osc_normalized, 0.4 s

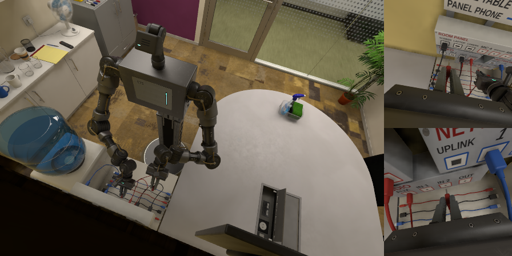R 580 -33 907, 62 0 -79, 0 -100 0, 11. L 508 159 1102, 66 1 -75, -2 -100 -3, 11. Base. Camera 702 331 2128, -52 -8 -85, -33 94 11

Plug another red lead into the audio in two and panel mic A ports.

[0.065, 0.001, -0.003, 0.000, 0.000, 0.000, 1.00, 0.000, 0.000, 0.000, 0.000, 0.000, 0.000, 1.00, 0.000, 0.000, 0.000]
